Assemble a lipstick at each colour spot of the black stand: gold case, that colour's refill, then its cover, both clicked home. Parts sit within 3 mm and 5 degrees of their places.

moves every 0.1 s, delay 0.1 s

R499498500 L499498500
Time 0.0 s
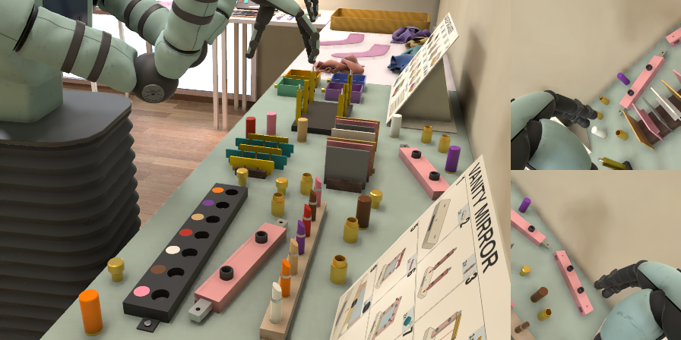C526 R508542452500600500599500487081t513490603i520589604m505590605e451558474 L518542547500600500401500513081t513510603i520411604m505410605e459556529

hold
Li501500500
Lm501500500
Li502500500m502500500
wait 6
Ri501500500
Rm501500500
Ri502500500m502500500
hold
hold
hold
hold
R499499500i500499500
R503503499t500506501i500491501m500494500
R509509497t500511501i500486501m500488500e501512474
R516522494t500512501i500486501m500488500e498523451
R522535493t500512500i500490500m500488500e493528434
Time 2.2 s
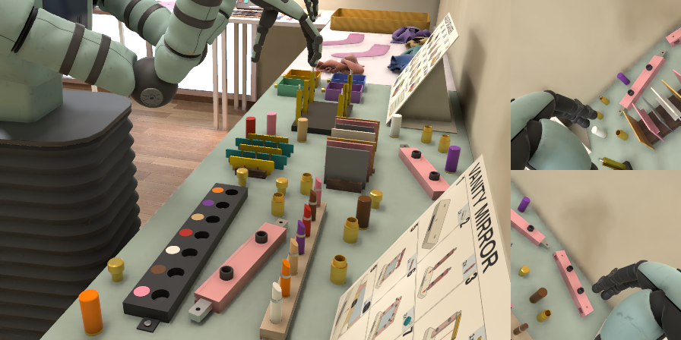C526 R511545452500600500599500487070t513497605i520578605m505581605e451564463 L518542547500600500401500513081t513510603i520411604m505410605e459556529

R524543492t500504500i500496500m500495500e488523427
R523546492t500505500i500498500m500495500e486514432
R522546492501501499500m500499500e487507451
R522545492t500511500i500495500m500495500
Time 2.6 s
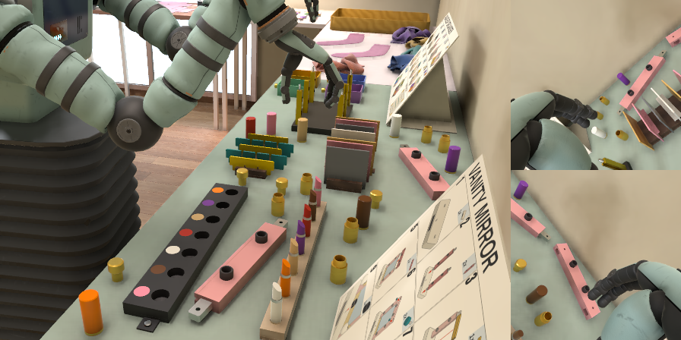C526 R522565448499600499599501487054t513505605i520571606m505573605e446570437 L518542547500600500401500513081t513510603i520411604m505410605e459556529

R523545494t499500500i500501500m500499500
R523545494t500508499i500496499m500495499
R523545493t500497500i500501500m500499500 L499499501
R522545493501501499500t500498500i500501500m500501500
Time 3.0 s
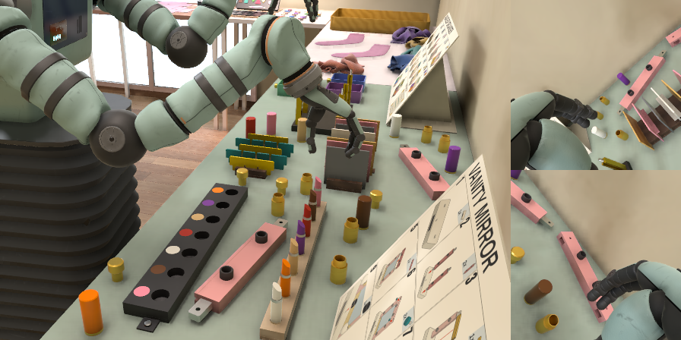C526 R533585445499600500599501486044t513512604i520568605m505569605e444571432 L518542547500600500401500513081t513510603i520411604m505410605e459556529

R519541494m500502500
R516535495m500501500
R511525497
R505515499
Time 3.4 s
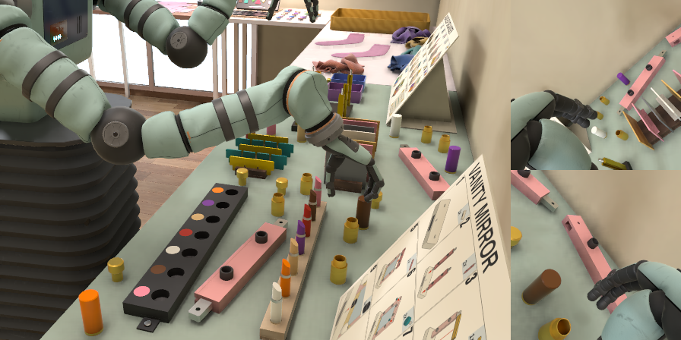C526 R541603442499600500599501485049t512509605i520570605m505571605e446569433 L518542547500600500401500513081t513510603i520411604m505410605e459556529

R501506500
hold
hold
hold
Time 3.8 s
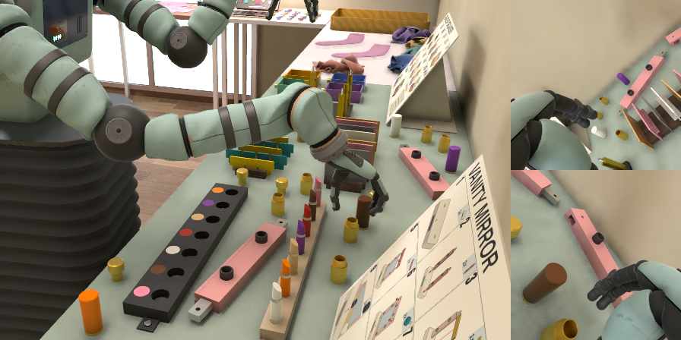C526 R542606442500600500599500485049t512509605i520570605m505571605e446569433 L518542547500600500401500513081t513510603i520411604m505410605e459556529

hold
hold
R499497501
R498496502
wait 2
R499506500t500501500i500499500m500498500
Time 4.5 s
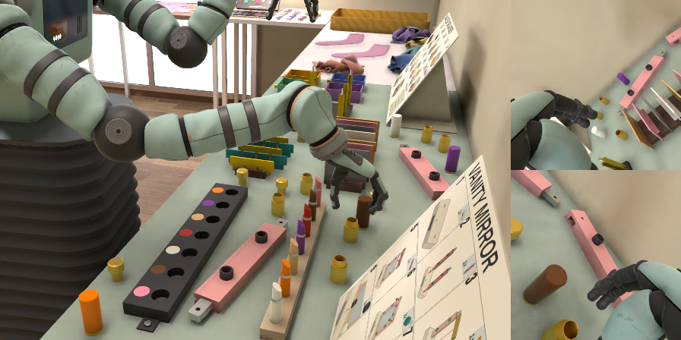C526 R542605443500600501599500485049t512509605i520570605m505571605e446569433 L518542547500600500401500513081t513510603i520411604m505410605e459556529

R498513500t500505500i500495500m500495500
R498517501
R498519501t500505500i500495500m500495500
R499514500t500504500i500495500m500495500
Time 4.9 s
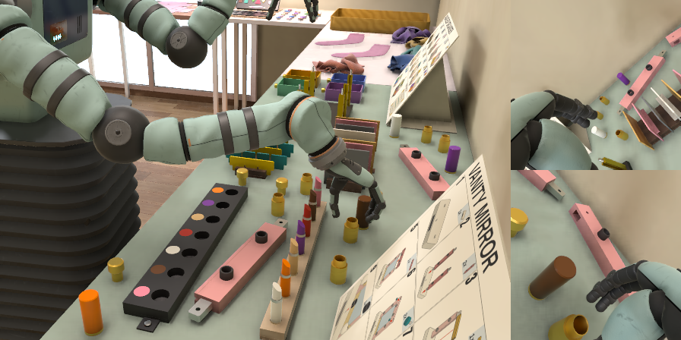C526 R542612443500600500599500485041t512513605i520566605m505566605e445570434 L518542547500600500401500513081t513510603i520411604m505410605e459556529

R499507501t500504500i500495500m500495500
R499502501t500504500i500494500m500495500
Rt500504500i500494500m500495500
Rt500505500i500494500m500495500
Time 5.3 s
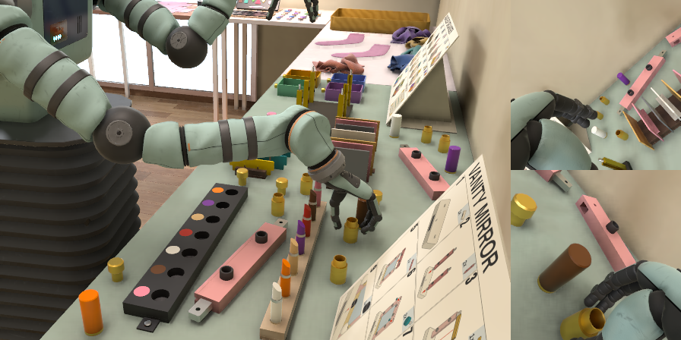C526 R542616443500600501599500485030t513517605i520559606m505560605e445570434 L518542547500600500401500513081t513510603i520411604m505410605e459556529

Rt500505500i500494500m500495500
Rt500505500i500494500m500495500
Rt500505500i500494500m500495500
Rt500501500i500498500m500499500
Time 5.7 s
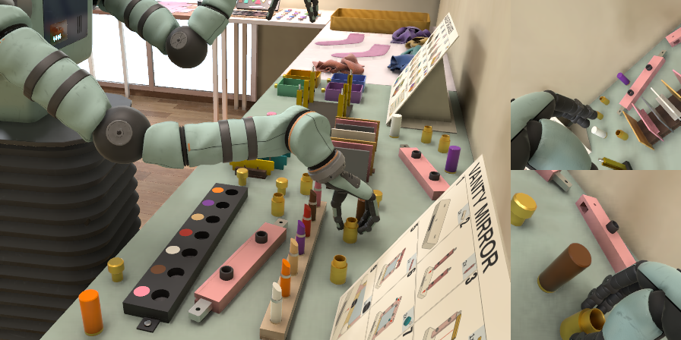C526 R542616443500600501599500485021t513521605i520554606m505555605e445570434 L518542547500600500401500513081t513510603i520411604m505410605e459556529

Rt500506498i499497498m500499499
Rt501511497i499495498m500497498
Rt501513497i499494498m500495498
hold
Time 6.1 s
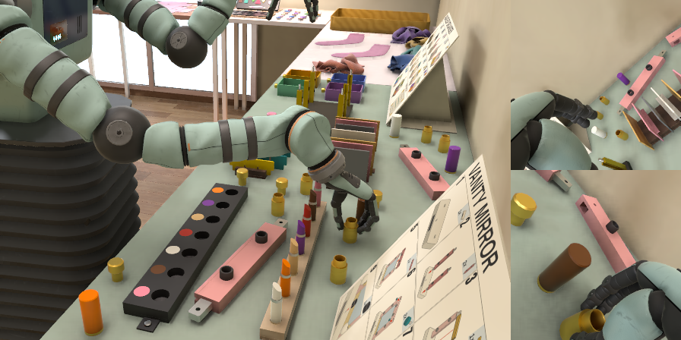C526 R542616443500600501599500485019t512522605i520553606m505554605e445570434 L518542547500600500401500513081t513510603i520411604m505410605e459556529

Ri499493498
R498496501 L499499499t500498501i500505501m500503500
R498490501 L499501493t500492501i500511501m500508500
R498481500 L500505486500501500500t500488501i500514501m500512500e498512508
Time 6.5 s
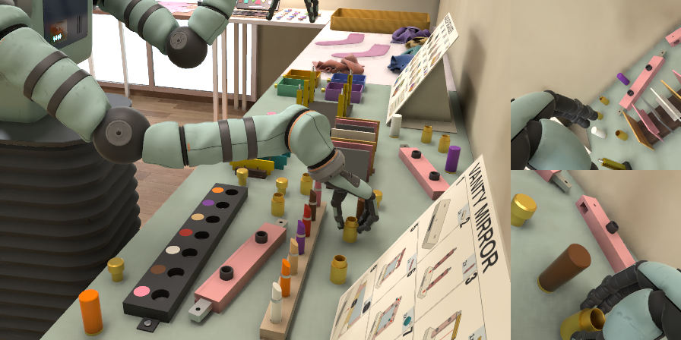C526 R542614443500600500599500485019t512522605i520553606m505554605e445570434 L518543546500600500401500513081t513508604i520417605m505414605e459557528

R495468501 L502515474500504500500t500489501i500512500m500512500e496524518
R489457502 L504526465500506500500t500491500i500504500m500512500e495533529
R479456503 L504532461499508499500t500495499i500504500m500505500e497534540
R469461505 L503535460499510500500t500497498m500504500e500529548
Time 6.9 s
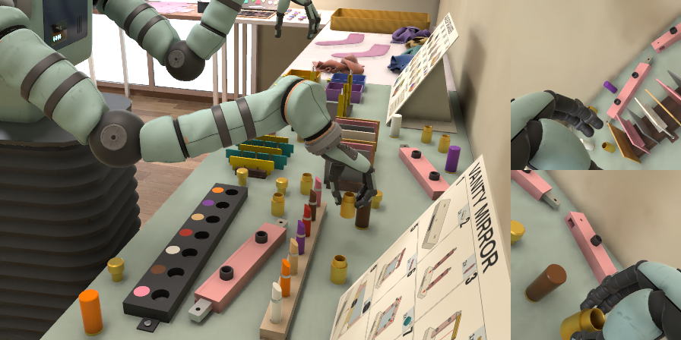C526 R537599443500600501599500485019t512522605i520553606m505554605e443572432 L520553531501600501402500521056t513495605i520427606m505428605e457569539

R459473506 L503537461499511500500t500503500i500501500m500502500e504520551
R452486507e474523497 L503538462498512500500t500497500i500504499m500505499e506511549
R450498508 L503538463498512500500t500499500i500499500m501500500e508502543
R449505508 L503538463498512500500t500495500i500501500m500501500e510495535
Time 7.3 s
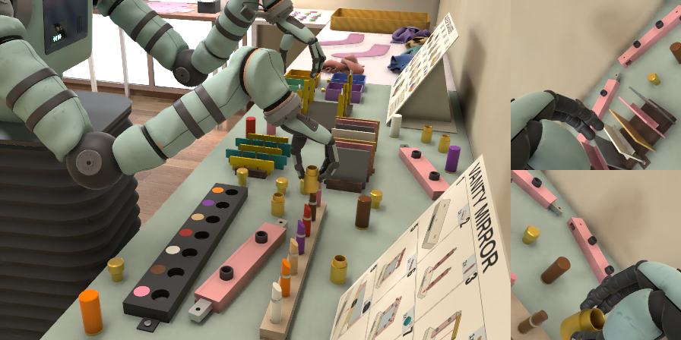C526 R518592446501600500599499485019t512522605i520553606m505554605e431583431 L522570514500600502407500537051t513494605i520431605m505431605e459574559

R449511507 L504539464498512500500t500500499i500499500m500499500e509493522
R450515507 L504539465498512500500t500499500i500501500m500501500e506494507
R452518507 L504539465499511500500t500499500m500499500e503497496
R453519507 L503539466499510500500e505494494
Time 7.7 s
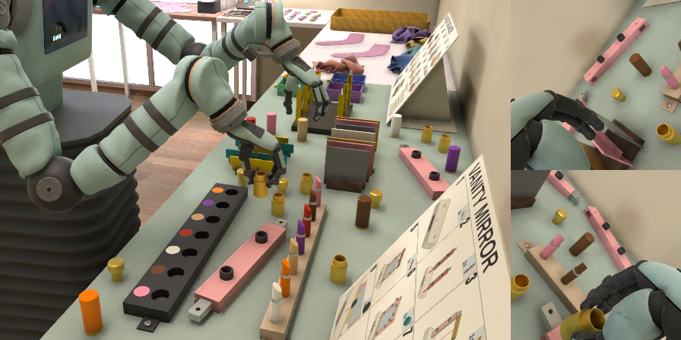C526 R496598448501600500599499485019t512522605i520553606m505554605e413593431 L524588498499600501415499552050t513493605i520430605m506430605e461572563

R457520506 L503538471499508499500e504494493
R464518506 L503535478499506499500i500499500e504492495
R475514505 L501526486498504499500e503495496
R486510503 L501516495e500499498
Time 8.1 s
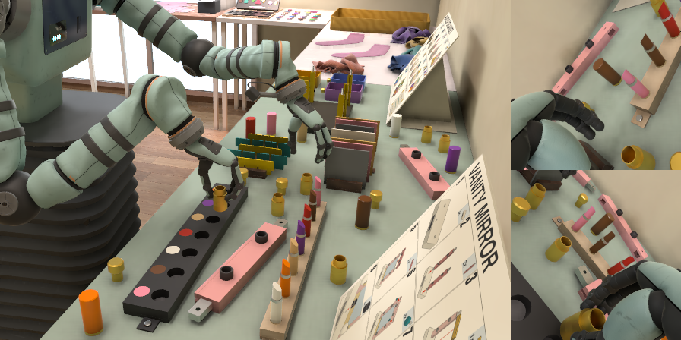C526 R481606450501600500599499485019t512522605i520553606m505554605e397598430 L525604488500600501420499560050t513492605i520430605m506429605e463569561

R494505501t502512497 L500507499e500500498
Le500500498
L500498500500500500500
hold
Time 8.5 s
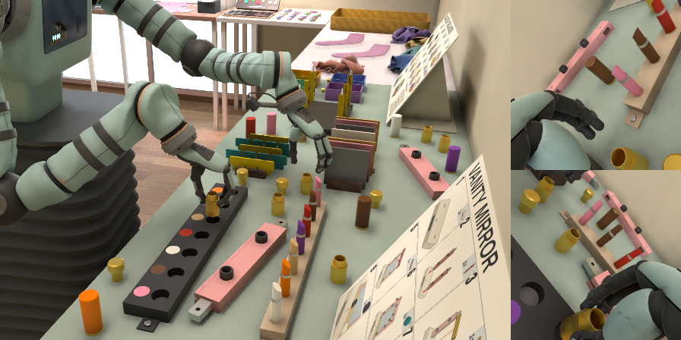C526 R480608450500600500599500485019t513522605i520553606m505554605e395598430 L526606487500600500420500560050t513492605i520429605m506429605e463569560

L499498501
L499499501t500498500i500503500m500503500
R499500500 L499504501t500495500i500505500m500505500
R499502499 L499511501
R499504500 L500516501t500496500i500505500m500505500
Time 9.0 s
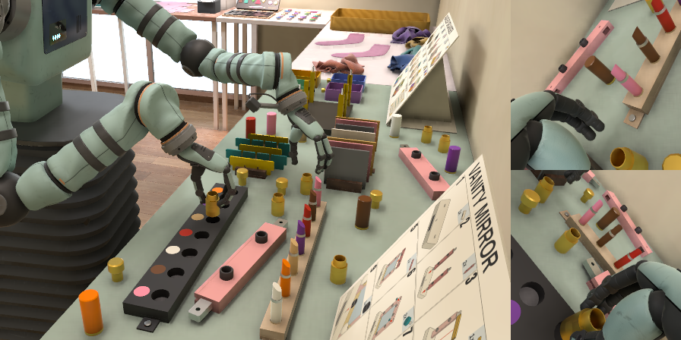C526 R480608450500600500599500485019t513522605i520553606m505554605e394598429 L526608487500600500420500560044t513489605i520433605m506433605e462570560

R499506500 L499518501t500496500i500504500m500504500
R499506500 L499513501t500498500i500501500m500501500
R499504500 L499507500t500494499i500503499m500502499
R499502501 Lt499500500i500501500m500501500
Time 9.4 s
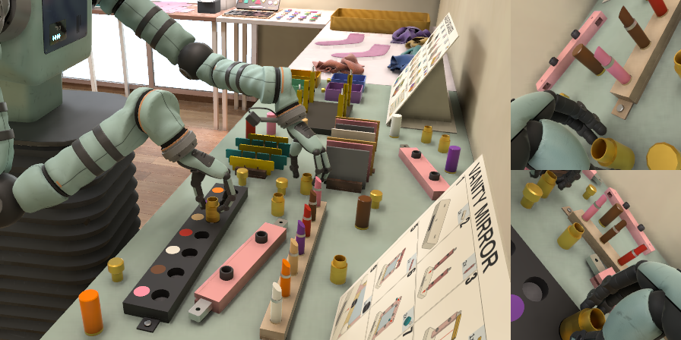C526 R480611450500600500599500485019t513522605i520553606m505554605e393597429 L526615487500600500420500560036t513485605i520436605m506436605e461571559

Lt500496500i500503500m500502500
L499498501t500501500i500500501m500500501
hold
Lt500501500i500499500
hold
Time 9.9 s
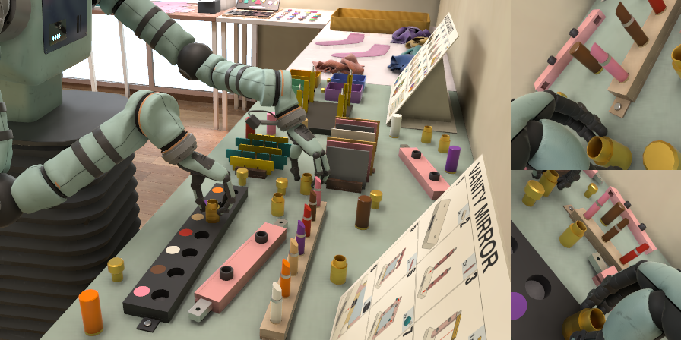C526 R480612450500600501599500485019t513522605i520553606m505554605e393597429 L526616487500600500420500560034t513484604i520438606m506437605e461572559

L498497501
L498496501
hold
hold
hold
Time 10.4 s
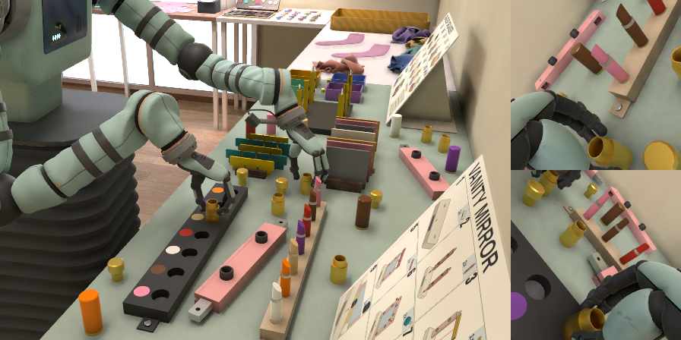C526 R480612450500600501599500485019t513522605i520553606m505554605e393597429 L525615487500600500420500560034t513484604i520438605m506437605e461572559

R500501500 Lt500495500i500505500m500506500
R499504500
R499505501 Lt500495500i500505500m500506500
R499505501 Lt500496500i500505500m500506500
Lt500496500i500505500m500506500
